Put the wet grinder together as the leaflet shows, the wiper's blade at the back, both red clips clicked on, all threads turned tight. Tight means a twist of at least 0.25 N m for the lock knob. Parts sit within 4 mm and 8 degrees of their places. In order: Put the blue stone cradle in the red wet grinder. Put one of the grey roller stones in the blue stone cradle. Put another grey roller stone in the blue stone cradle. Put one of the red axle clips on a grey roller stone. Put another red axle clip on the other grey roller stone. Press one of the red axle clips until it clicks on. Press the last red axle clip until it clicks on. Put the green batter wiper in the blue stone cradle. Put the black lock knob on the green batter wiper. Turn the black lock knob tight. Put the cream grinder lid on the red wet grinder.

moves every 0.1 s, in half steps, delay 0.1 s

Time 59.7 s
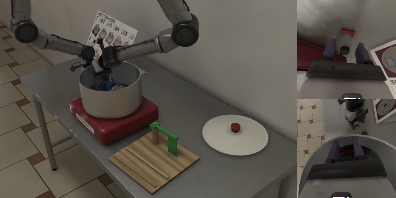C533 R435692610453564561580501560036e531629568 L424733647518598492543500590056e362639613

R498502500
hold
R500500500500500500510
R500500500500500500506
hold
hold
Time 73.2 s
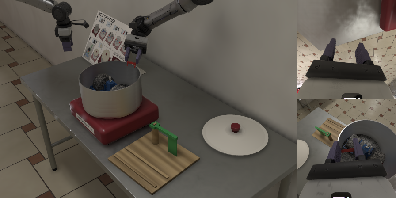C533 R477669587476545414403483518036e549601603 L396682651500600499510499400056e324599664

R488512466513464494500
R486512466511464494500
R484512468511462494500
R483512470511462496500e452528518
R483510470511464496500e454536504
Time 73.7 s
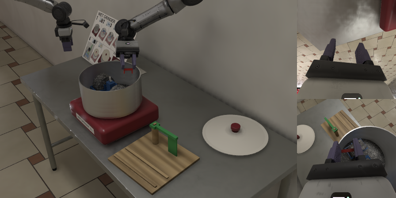C533 R474673578511556418403489480036e538605612 L396682651500600499510499400056e324599664

R482510468511464494500e450536504
R481512469513464494500
R481514473511464496500
R486518476510470496500e449532499
R489524482508476497500e462536480
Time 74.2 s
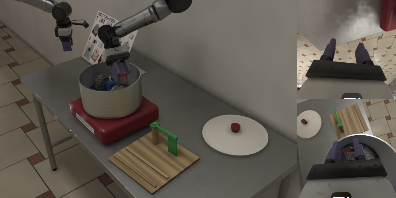C533 R469676570538563432414497448036e524613614 L396682651500600499510499400056e324599664

R494526487506486497500e476528478
R497524496
R500516502
hold
hold
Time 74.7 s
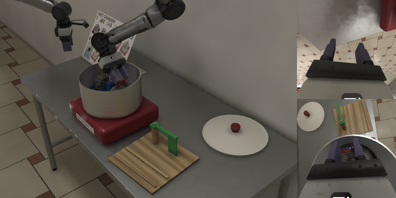C533 R468682567547565440421501439036e519619611 L396682651500600499510499400056e324599664

hold
R505500491498502500500
R509506482498504500500
R511522480
R508540486500502500500e505520469
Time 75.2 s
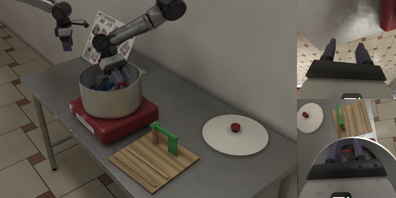C533 R469683565546564439420500440036e520619610 L396682651500600499510499400056e324599664

R503544493500502500500e503524459
R501536496e499520468
R500526500
R500528500
R502514498
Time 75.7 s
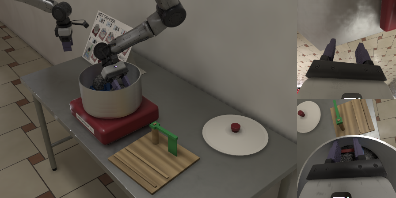C533 R469692564546564438419500441036e519623603 L396682651500600499510499400056e324599664

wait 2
R500502498500500502510
R500502498500500502506
hold
R502502500
hold
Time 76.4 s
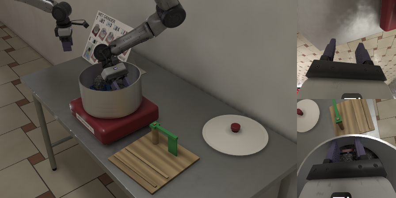C533 R469693564545564438420500441043e519624603 L396682651500600499510499400056e324599664

hold
hold
hold
R502492500
R500484500
R498468502
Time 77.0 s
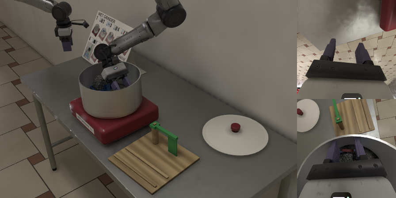C533 R469692564545565438420500441042e519624603 L396682651500600499510499400056e324599664

R497454505
R495438507
R495430509
R495434507
R495446507
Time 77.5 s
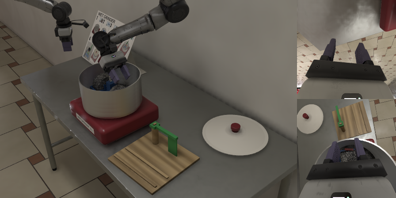C533 R468678565545565438419500441042e523620606 L396682651500600499510499400056e324599664

R497462505
R498476502
R500488500
hold
hold
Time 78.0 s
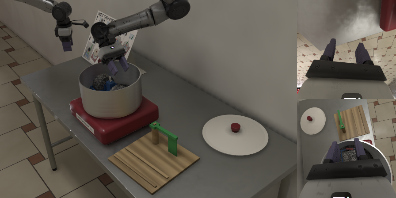C533 R468670566545565438419500441042e524617609 L396682651500600499510499400056e324599664

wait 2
R495500497498504500500
R492498489494508501500
R486494480492514503500
R481490473489520506500e512502486
R476486466487528506500e516500485
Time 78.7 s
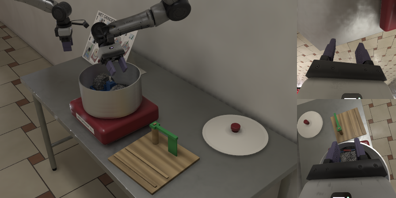C533 R465670563539563433415496447042e525618607 L396682651500600499510499400056e324599664

R469482463483534507500e517500483
R461478460479540508500e521502478
R453470461477546508500e524502474
R445462463475552506500e527502469
R440456468470558505500e528500465
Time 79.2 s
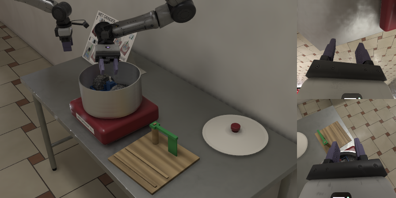C533 R456663554509551414403484481042e529619602 L396682651500600499510499400056e324599664

R433450477466564504500e530500462
R430446492464570500500e534498460
R428442506459574497500e535498456
R431442524456578493500e536496451
R436444543454580490500e536494449
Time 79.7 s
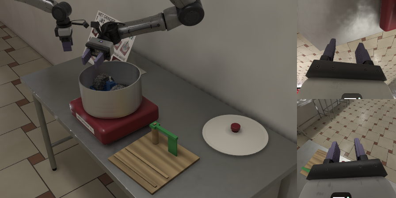C533 R438650551455522414411489543042e537619593 L396682651500600499510499400056e324599664

R443450560451582486500e536490447
R454460577446584483500e535488445
R469474591444586479500e537486441
R488490599441586477500e535486441
R507506602439584474500e534482439
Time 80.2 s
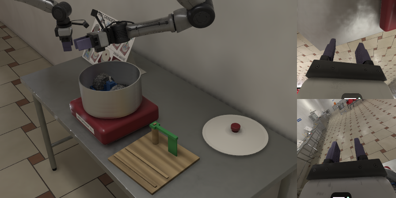C533 R426640566411504455457526586042e546616580 L396682651500600499510499400056e324599664

R525522601438582472500e532482440
R544536594438580470500e530478440
R565550582436580468500e531476442
R580558566436576468500e529474442
R593568545437572466500e525474445
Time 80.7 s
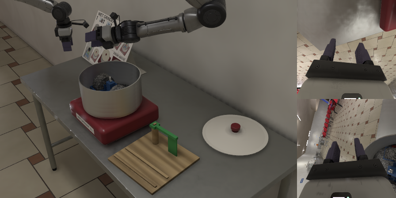C533 R436648593407527524536575556042e555611567 L396682651500600499510499400056e324599664

R600568526439568466500e524472447 L500500500
R607568506439564466500e522470452
R607562488441560465500e519470454
R607556472445556465500e517472457
R602548458447550464500e516472461
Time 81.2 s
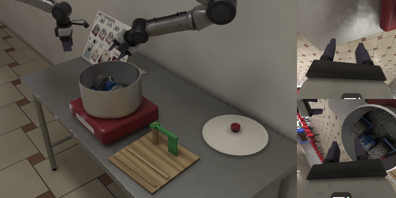C533 R463665596443570542571568483042e561603554 L396682651500600499510499400056e324599664

R599538449450546466500
R590528444454540469500
R581520440458536471500
R571512441463530474500
R564506445467526475500
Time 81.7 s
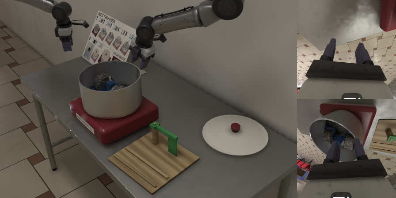C533 R486672582480595522570530435042e565596545 L396682651500600499510499400056e324599664

R554502450472522478500
R541498456477518482500
R532496464481514485500e503490483
R524496474486510490500e502492486
R515498483491506493500
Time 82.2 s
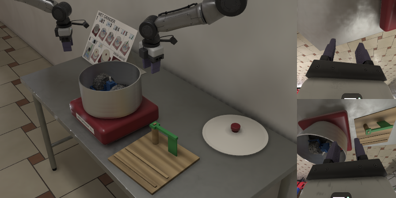C533 R498672571498600503560504420042e567591541 L396682651500600499510499400056e324599664

R507498495495502497500
hold
R500500500
hold
R500502500500500500460
R494502499500500500460
